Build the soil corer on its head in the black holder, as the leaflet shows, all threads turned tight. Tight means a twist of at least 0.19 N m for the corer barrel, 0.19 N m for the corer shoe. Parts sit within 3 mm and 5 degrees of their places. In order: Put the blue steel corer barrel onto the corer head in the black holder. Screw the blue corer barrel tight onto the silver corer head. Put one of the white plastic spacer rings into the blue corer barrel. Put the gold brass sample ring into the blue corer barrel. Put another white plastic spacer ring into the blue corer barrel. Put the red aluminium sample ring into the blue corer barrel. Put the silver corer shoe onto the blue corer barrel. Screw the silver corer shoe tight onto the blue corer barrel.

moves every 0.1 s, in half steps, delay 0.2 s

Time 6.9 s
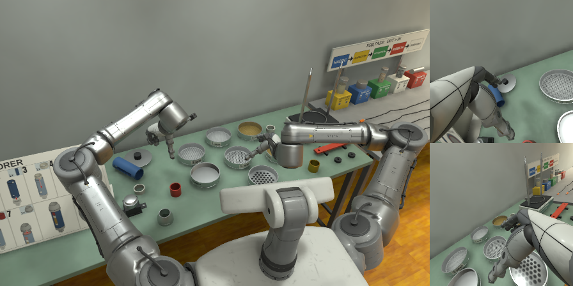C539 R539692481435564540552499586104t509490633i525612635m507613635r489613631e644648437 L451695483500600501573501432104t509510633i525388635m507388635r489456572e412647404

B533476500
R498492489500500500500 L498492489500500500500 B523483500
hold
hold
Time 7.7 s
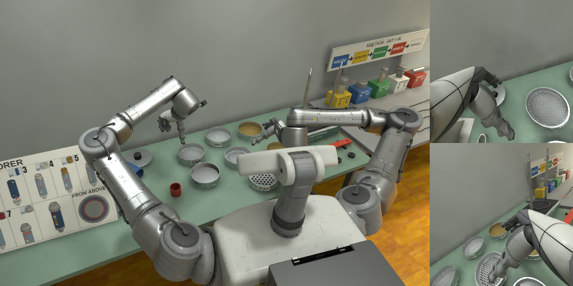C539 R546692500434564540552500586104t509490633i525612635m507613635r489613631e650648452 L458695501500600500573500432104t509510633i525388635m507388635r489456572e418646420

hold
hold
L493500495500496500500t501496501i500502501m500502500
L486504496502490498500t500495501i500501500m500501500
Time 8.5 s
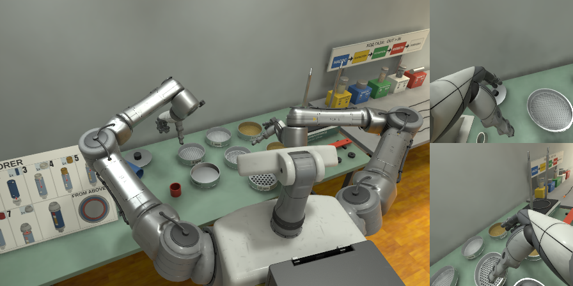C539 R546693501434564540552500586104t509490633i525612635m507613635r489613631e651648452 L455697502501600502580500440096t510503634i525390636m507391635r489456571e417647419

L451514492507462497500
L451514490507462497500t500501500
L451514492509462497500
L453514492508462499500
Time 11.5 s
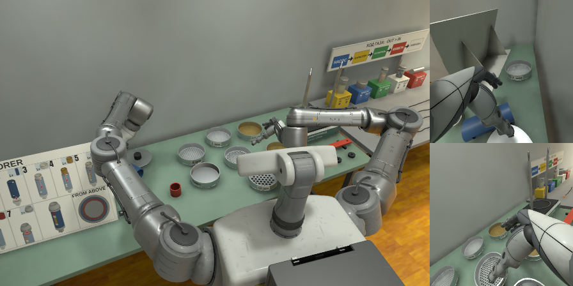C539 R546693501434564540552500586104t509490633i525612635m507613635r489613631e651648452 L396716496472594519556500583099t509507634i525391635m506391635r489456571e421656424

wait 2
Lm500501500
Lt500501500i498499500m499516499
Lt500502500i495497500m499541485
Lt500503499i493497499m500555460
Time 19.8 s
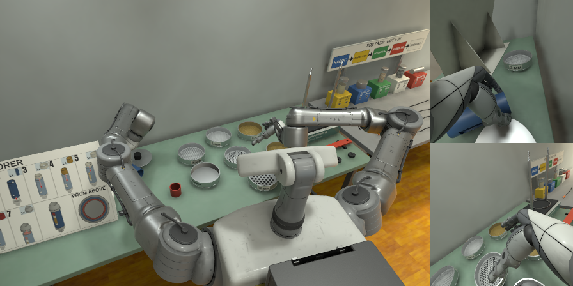C539 R546692501434564540552500586104t509490633i525612635m507613635r489613631e651648452 L396729497472594519556500583034t512487634i516421636m507453580r489456571e423664425

L507480493503500505500t501487499i501509498
L510468489505500507500t501486498i501511498m500500497r500500497
L512462488507500509500t501487498i501512498m500500497r500500497
L516460486507500509500t501488499m500500497r500500497
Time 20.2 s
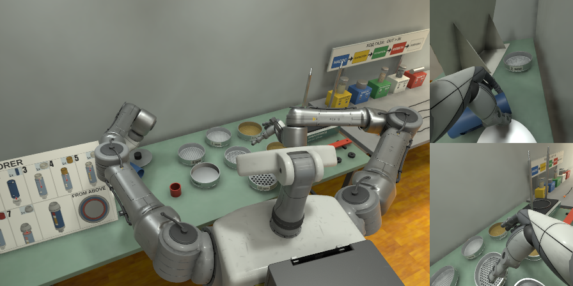C539 R546693501434564540552500586104t509490633i525612635m507613635r489613631e651648452 L397726496469593521556500583031t513485634i517422635m507453576r489456568e421662424

L520460487507500509500t501488499m500500497r500500497
L522462487507498509500t501488499m500500497r500499497e500472500
L524466488507498509500t501487499m500500497r500499497e506464503
L525466486507500509500t501487499m500500497r500499497e506462503
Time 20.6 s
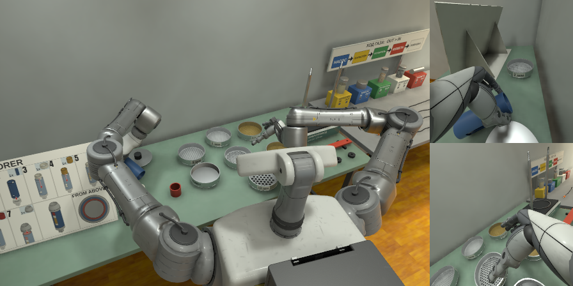C539 R546692501434564540552500586104t509490633i525612635m507613635r489613631e651648452 L401718494462589526556500583031t513485634i517422635m507453572r489456564e418656421

L527468486505500509500t501488499m500499497e510464504
L529470484506500511500t501488499r500499498e513466508
L531474485508500511500t501488498m500499498e513466506
L533478483508500513500t501487498r500498499e517466507
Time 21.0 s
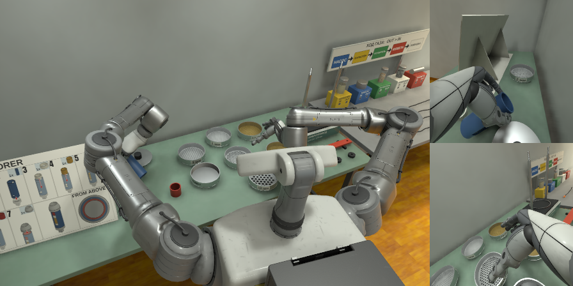C539 R546692501434564540552500586104t509490633i525612635m507613635r489613631e651648452 L406712492455584530556500583031t513485634i517422635m507452568r489455561e419647421

L533480483510498516500t501488498e521470509
L533484483513498518500t501488499e524470512
L531486483515500521500t501488499e528472515
L533488483515500523500e534474518
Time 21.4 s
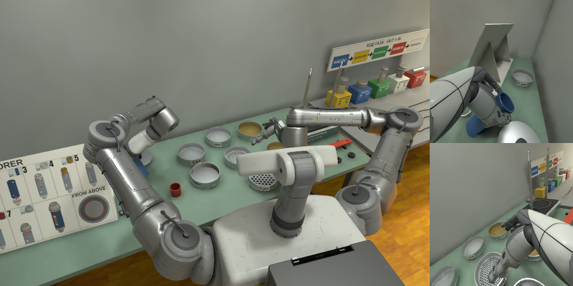C539 R546692501434564540552500586104t509490633i525612635m507613635r489613631e651648452 L413708489446575537556500583032t513485634i517422635m507452567r489453560e422640422

L533492483517498523500e541478523
L533494483517498523500e545482525
L533496481516500525500e548486526
L533498481514500525500e552492529
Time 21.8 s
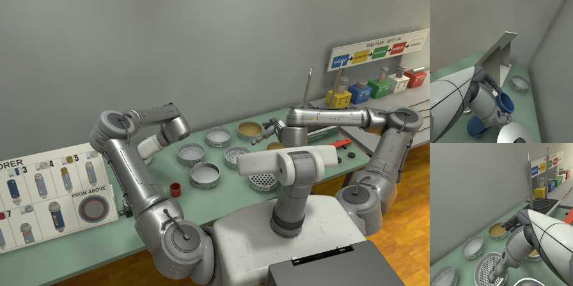C539 R546692501434564540552500586104t509490633i525612635m507613635r489613631e651648452 L419706486434560545556500583032t513485634i517422635m507452567r489453560e429634425

L533498481515498523500e554492527
L531502481517498523500e558498530
L530504478517500523500e558500528
L528506478515500523500e560506528
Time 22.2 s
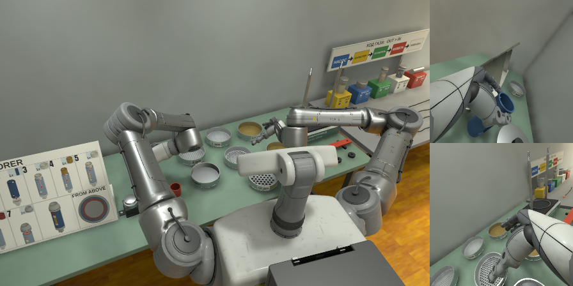C539 R546693501434564540552500586104t509490633i525612635m507613635r489613631e651648452 L426705483425541551556500583032t513485634i516422635m507452567r489453560e441631431

L526506480515498521500e553514525
L521504485512498516500e534518518
L512502490506500511500
L505500493503500505500
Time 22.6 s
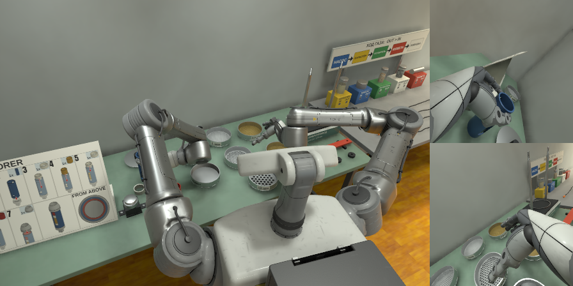C539 R547693501434564540552500586104t509490633i525612635m507613635r489613631e651648452 L431706479420524555556500583032t513485634i516422635m507452567r489453560e451633435

hold
hold
hold
hold
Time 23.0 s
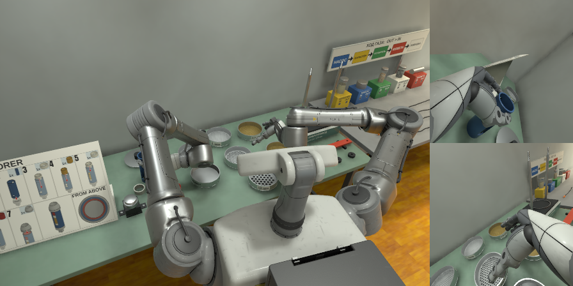C539 R547693501434564540552500586104t509490633i525612635m507613635r489613631e651648452 L432706478419521555556500583032t513485634i516422635m507452567r489453560e452633436

hold
L496498497
hold
hold
hold
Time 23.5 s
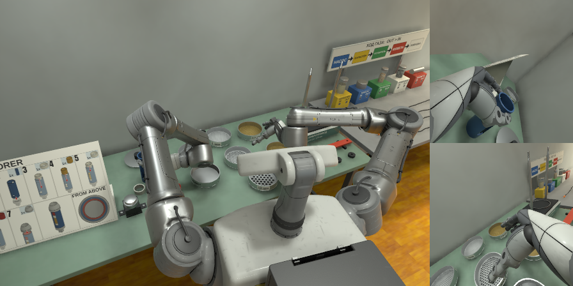C539 R547693501434564540552500586104t509490633i525612635m507613635r489613631e651648452 L431706478419521555556500583032t513485634i516422635m507452567r489453560e451633436

Lt500494499i500506499
Lt500501500i500501500
Li500499500
hold
Lt500501500i500499500
Li500499500
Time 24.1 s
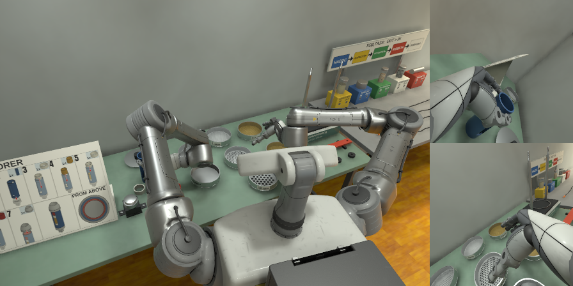C539 R547693501434564540552500586104t509490633i525612635m507613635r489613631e651648452 L431706478419521555556500583034t512487634i516421635m507452567r489453560e451633436

Lt499504500i500495500m500500501
Lt499506500i501488500m500501506r500502505
Lt499509500i501485500m500502508
Lt498509500i500488500m500502508r500501506
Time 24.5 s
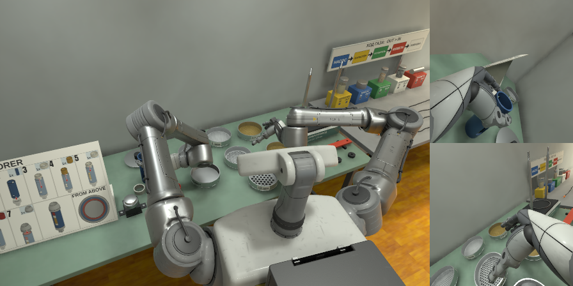C539 R547693501434564540552500586104t509490633i525612635m507613635r489613631e651648452 L431706478419521555556500583039t512489634i516416635m507452568r489453560e451633436

Lt499505500m500500506r500501506
L500496498m500499504r500501505
L503488494t500503500i500496500m500499503r500501504
L505476493t499506500i500493500r500501502e512480498
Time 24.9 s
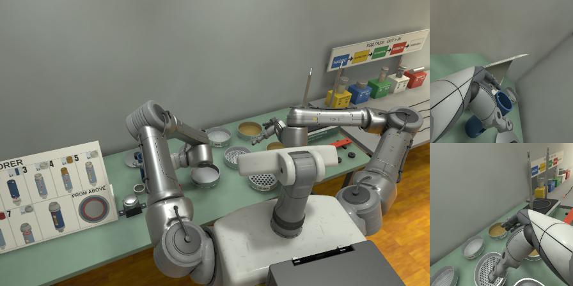C539 R547693501434564540552500586104t509490633i525612635m507613635r489613631e651648452 L431706479419521555556500583054t511498634i516402636m507453578r489456569e451633436

L508462489498502498500t499509500i500491500e520454491
L510452489495506493500t499508499i500492499e511444483
L506462491488512484500t499504499
L497478495483516477500t500501500
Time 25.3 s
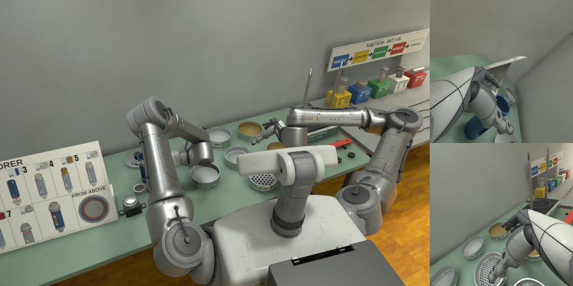C539 R547693501434564540552500586104t509490633i525612635m507613635r489613631e651648452 L433700477420523556557500582068t509506634i516392636m507453580r489457571e454625433

L492486499480518474500
L492488499478518474500
L492488499478520474500
L492488499476520476500e445478461
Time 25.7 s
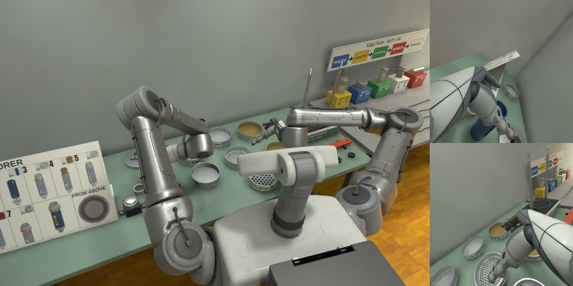C539 R546693501434564540552500586104t509490633i525612635m507613635r489613631e651648452 L433697477432542560567500575069t509509633i516394636m507453580r489457571e446615426

L492488499475520478500
L492490501475520478500
L492488501475520480500
L492488501473520479500
